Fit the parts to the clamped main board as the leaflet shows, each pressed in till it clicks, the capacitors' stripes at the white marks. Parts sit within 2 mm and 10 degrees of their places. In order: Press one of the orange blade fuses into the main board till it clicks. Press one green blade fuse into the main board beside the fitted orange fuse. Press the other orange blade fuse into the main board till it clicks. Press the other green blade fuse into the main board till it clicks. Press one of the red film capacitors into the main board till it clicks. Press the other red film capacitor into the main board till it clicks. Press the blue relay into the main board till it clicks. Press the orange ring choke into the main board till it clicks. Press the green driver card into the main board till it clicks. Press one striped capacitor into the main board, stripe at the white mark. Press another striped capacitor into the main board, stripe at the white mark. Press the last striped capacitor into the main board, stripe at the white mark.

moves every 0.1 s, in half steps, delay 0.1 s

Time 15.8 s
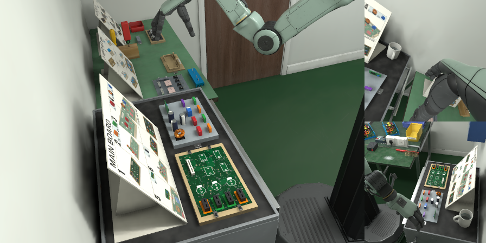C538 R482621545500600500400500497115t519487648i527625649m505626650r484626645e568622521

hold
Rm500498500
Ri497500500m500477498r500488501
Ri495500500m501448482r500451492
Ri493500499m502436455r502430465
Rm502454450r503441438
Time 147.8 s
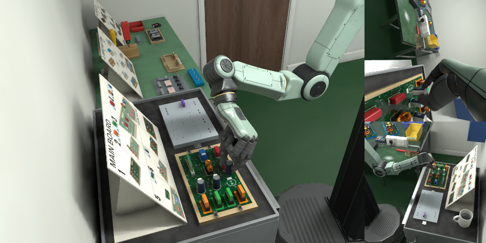C538 R520663405466584459577500436006t520538648i522573650m508554576r486552567e589640472

R503518494500492500500
R500510500500498500500
R500504502
hold
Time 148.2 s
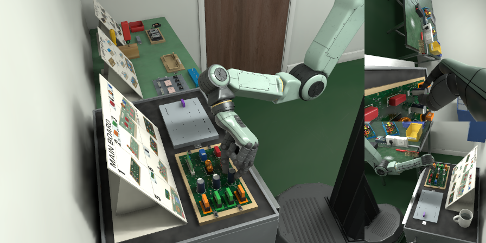C538 R521666404468584457581500441006t520538648i522573650m508554576r486552567e589640472

hold
hold
R500500500496500496500
R498500500495498493500
R498500502
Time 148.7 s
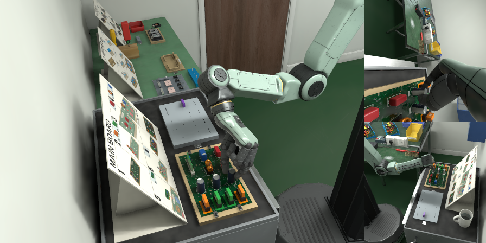C538 R521666404470584455581498441006t520538648i522573650m508554576r486552567e588640472

R500504500
hold
R502506500
R500508500
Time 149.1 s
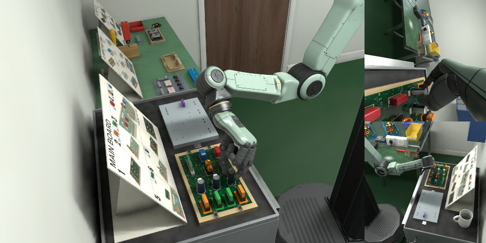C538 R521667404471584454581496442006t520538648i522573650m508554576r486552567e588640472

R500512500
R500514502
R500518502
R500518500
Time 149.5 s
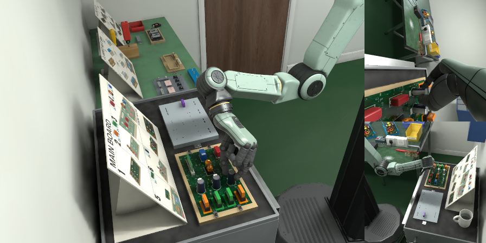C538 R521668404471584454581497442005t519539648i522573650m508554576r486552567e588640472

R498520500
R498520500
hold
R500516500t506521493
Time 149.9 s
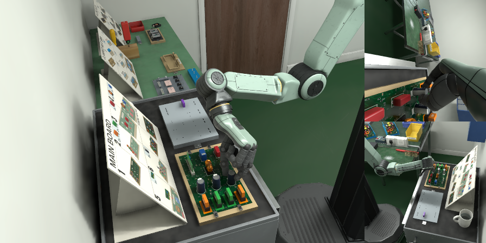C538 R521669404471584454581496442005t519539648i522573650m508554576r486552567e588640472

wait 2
R500508498
R500502498t505516496i502484495
Rt501505499i500495499
Rt499500500i500501500
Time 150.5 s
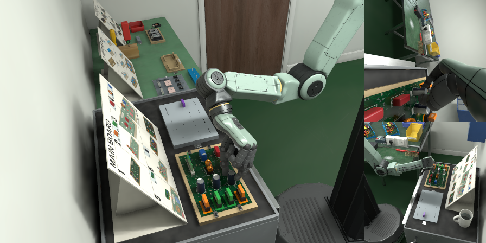C538 R521668404471584454581496442006t520538648i521574650m508554576r486552567e588640472

Rt499500500
Rt500500499i500501500
R500502498t500500499
Rt500499500i500501500
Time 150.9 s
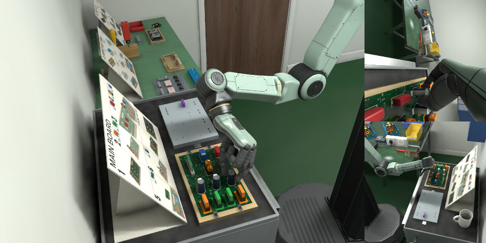C538 R521669404471584454581496442009t519537648i521576650m508554576r486552567e588640472

Rt500499500
hold
R500498500
R498494500
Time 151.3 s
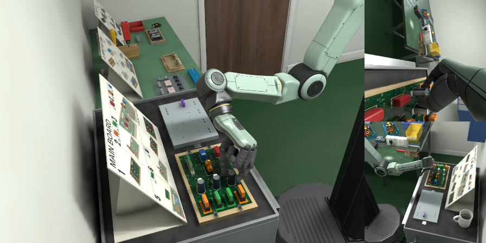C538 R521669404471584454581496442011t519535648i522576650m508554576r486552567e588640472

R498482500
R504470500500502500500m500499502r500499502
R516456495498510500500i499501500m500499507r500498506
R533446491496518502500t501499501m500499510r500499506
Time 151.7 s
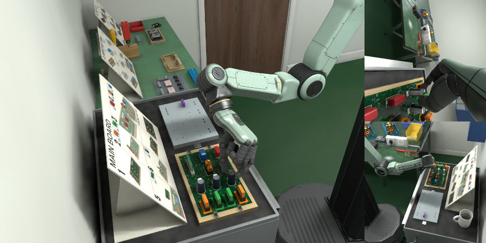C538 R522664403470584455580496440010t519536648i522576650m508553577r487551568e588640472

R545450486496526504500i499501500m500500508r500499507
R556460483496530504500m500500506r500499506
R560470481496532504500m500500503r500498505
R558476481495534506500m500500503r500499503
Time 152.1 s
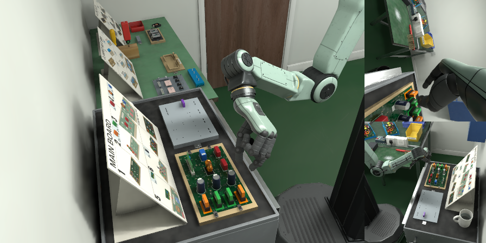C538 R533653400458582461564496423011t519535649i521578650m508552587r487549578e603646474

R558478481495534506500
R558482483495532506500
R558486481497532506500
R558490481497532506500
